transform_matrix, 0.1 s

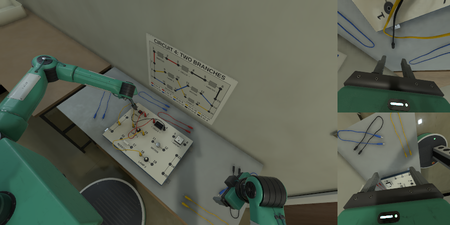R 474 -427 254, 3 17 -98, -99 17 0, 90. L 645 291 73, 29 48 -83, -85 52 0, 45. Base. Camera 262 -276 898, 45 28 -84, 61 -79 6
right matrix: -0.167 -0.985 0.032 0.474 -0.971 0.170 0.170 -0.427 -0.173 -0.003 -0.985 0.254; gripper: 0.090
left matrix: -0.434 -0.852 0.292 0.645 -0.702 0.524 0.482 0.291 -0.564 0.004 -0.826 0.073; gripper: 0.045
base: 0.000 0.000 0.000

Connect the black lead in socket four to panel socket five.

right matrix: -0.167 -0.985 0.032 0.474 -0.971 0.170 0.169 -0.427 -0.172 -0.003 -0.985 0.254
left matrix: -0.427 -0.856 0.291 0.646 -0.700 0.517 0.493 0.289 -0.572 0.006 -0.820 0.069; gripper: 0.025
